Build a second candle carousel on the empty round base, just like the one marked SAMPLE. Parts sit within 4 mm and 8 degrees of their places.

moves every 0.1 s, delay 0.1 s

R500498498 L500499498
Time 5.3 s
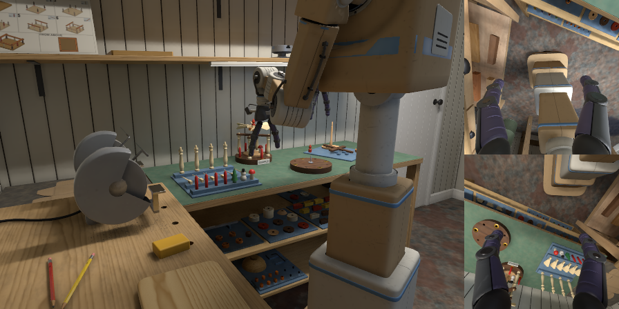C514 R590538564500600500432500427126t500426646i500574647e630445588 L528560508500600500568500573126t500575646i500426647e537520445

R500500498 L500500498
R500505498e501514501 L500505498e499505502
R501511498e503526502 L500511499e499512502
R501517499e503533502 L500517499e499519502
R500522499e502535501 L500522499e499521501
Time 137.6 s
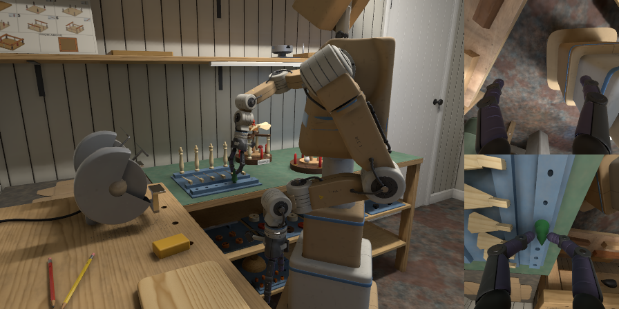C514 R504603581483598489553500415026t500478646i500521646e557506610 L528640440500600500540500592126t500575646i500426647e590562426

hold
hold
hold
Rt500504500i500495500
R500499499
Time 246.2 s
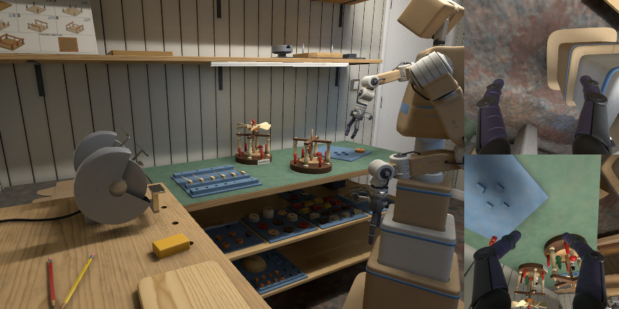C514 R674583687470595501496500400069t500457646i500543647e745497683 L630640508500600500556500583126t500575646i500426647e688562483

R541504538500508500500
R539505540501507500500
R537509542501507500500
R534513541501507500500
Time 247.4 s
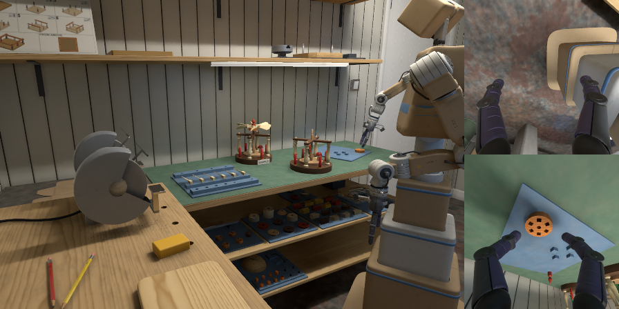C514 R708607728470595507474499403069t500457646i500543647e749506682 L630640508500600500556500583126t500575646i500426647e688562484

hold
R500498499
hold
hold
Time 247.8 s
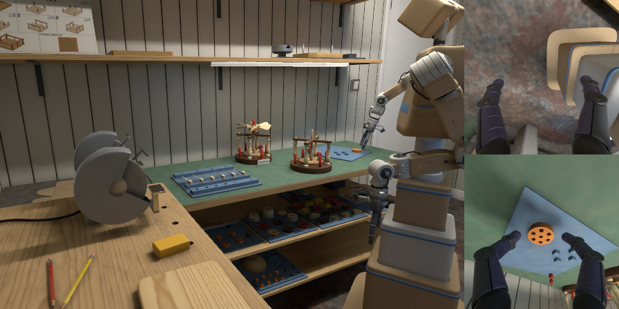C514 R708608728470595508474500403069t500457646i500543647e749506682 L630640508500600500556500583126t500575646i500426647e688562484

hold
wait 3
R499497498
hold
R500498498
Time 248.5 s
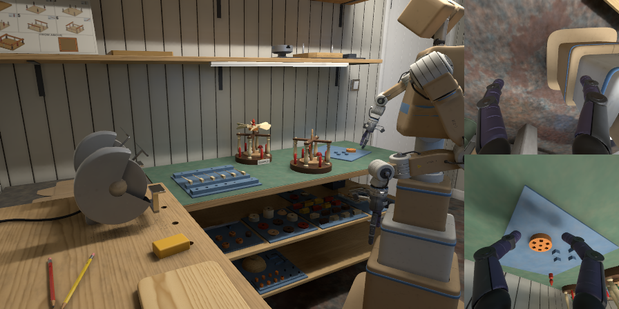C514 R708608728470595508474500403069t500457646i500543647e749506682 L630640508500600500556500583126t500575646i500426647e688562484

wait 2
R494498500
R487497501500501500500
R479497503500503500500
R474497505500505500500
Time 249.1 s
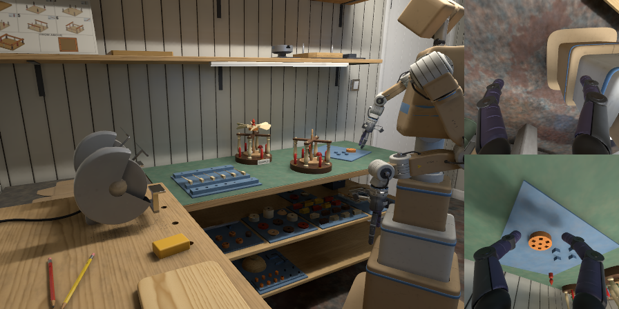C514 R705607729470595508473500404069t500457646i500543647e746507683 L630640508500600500556500583126t500575646i500426647e688562484

R476499505500504500500
R481499504
R490499502501501500500
R497498500
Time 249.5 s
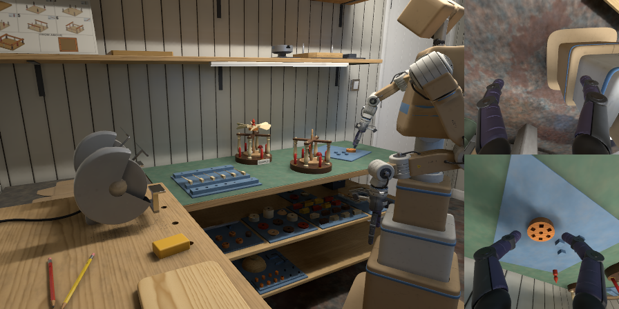C514 R696608731471595509469499405069t500457646i500543647e739508683 L630640508500600500556500583126t500575646i500426647e688562484

hold
hold
hold
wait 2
R498506500
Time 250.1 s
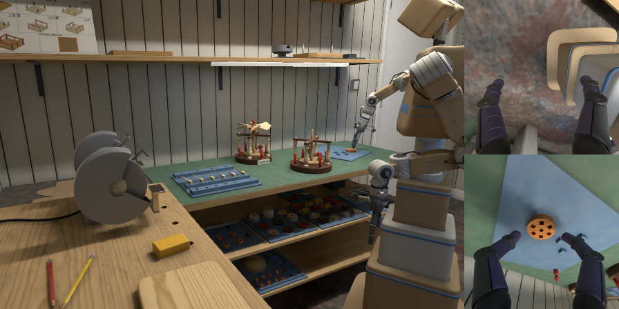C514 R695608732471595510468500405069t500457646i500543647e739508683 L630640508500600500556500583126t500575646i500426647e688562484

R495514501
R494517501
R495515501
R497508500
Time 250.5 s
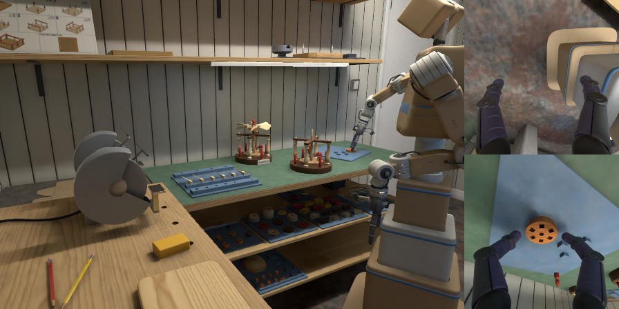C514 R693614732471595509469500405069t500457646i500543647e733514683 L630640508500600500556500583126t500575646i500426647e688562484

hold
R500498498
hold
hold
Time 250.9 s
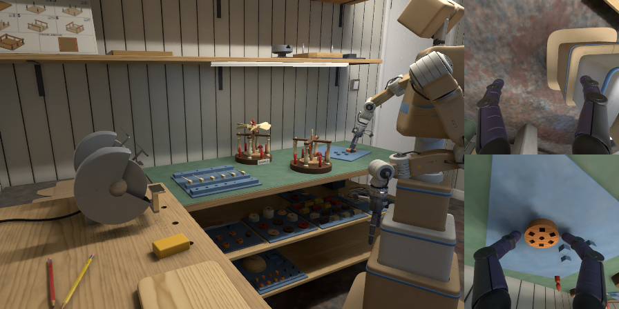C514 R693615733471595510468500405069t500457646i500543647e732515683 L630640508500600500556500583126t500575646i500426647e688562484

hold
Rt500505500i500495500
R501498499
Rt500505500i500495500
Rt500505500i500495500
Rt500505500i500495500
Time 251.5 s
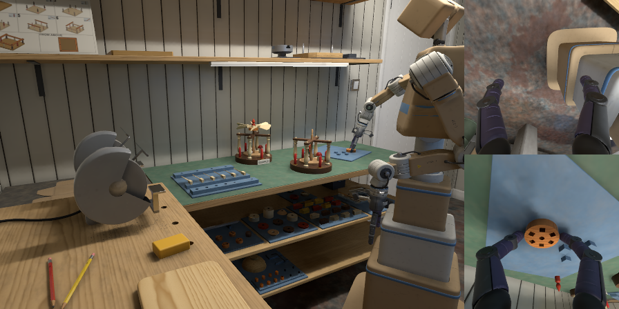C514 R693615733471595510468500405059t500462646i500538647e732515683 L630640508500600500556500583126t500575646i500426647e688562484

Rt500505500i500495500
Rt500500501i500499500
Rt500508499i500487498
Rt500518496i500473493
Rt500526492i500463487
Ri500465488
Rt500526492i500463487
hold
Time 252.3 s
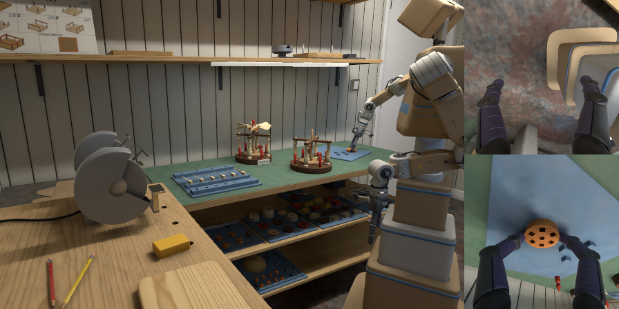C514 R693615733471595510468500405051t500467646i500534646e732515683 L630640508500600500556500583126t500575646i500426647e688562484

hold
R501492498
R501485498
R500480499
R500480498
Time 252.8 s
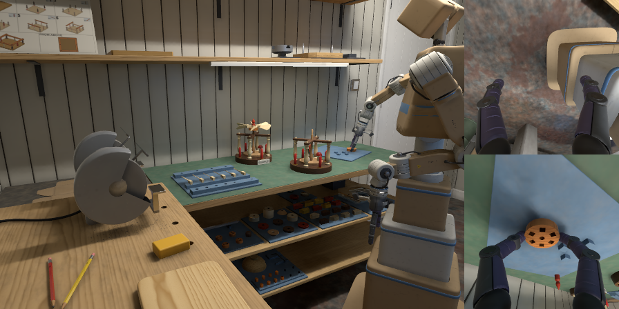C514 R693612732471595510468500405051t500467646i500534646e735511683 L630640508500600500556500583126t500575646i500426647e688562484

R500485498
hold
hold
hold
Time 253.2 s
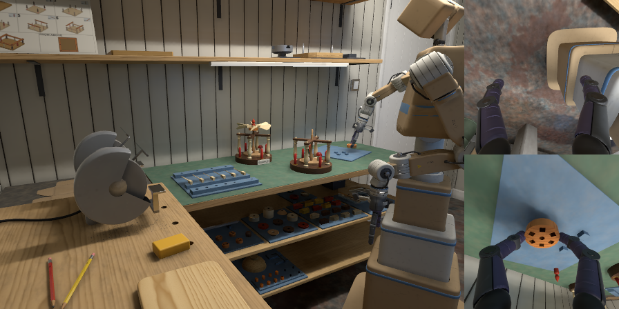C514 R693608732471595510468500405051t500467646i500534646e736509684 L630640508500600500556500583126t500575646i500426647e688562484

R495495494
R488491488
R478486479500498500500
R472483472500496500500
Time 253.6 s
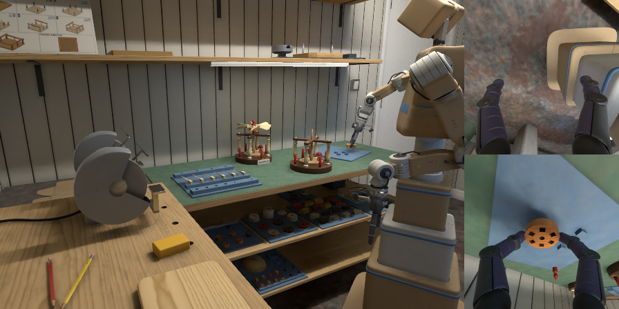C514 R690606730471595510469500405051t500467646i500534646e737507684 L630640508500600500556500583126t500575646i500426647e688562484

R467480468500495500500e496488502
R464478466500494500500e491486502
R463477466499493500500
R464477466499492500500
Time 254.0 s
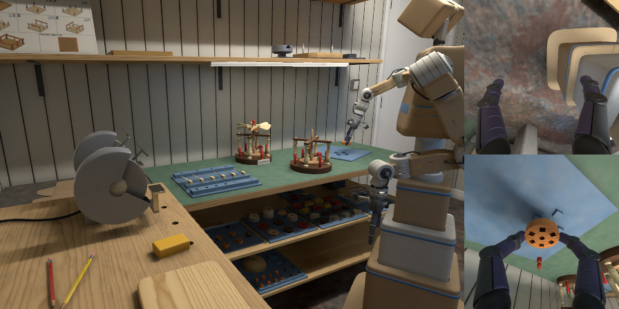C514 R676598717470595508476501403051t500467646i500534646e735502684 L630640508500600500556500583126t500575646i500426647e688562484

R463476465499491500500
R464477465500491500500
R465476466500492500500
R465475465500492500500
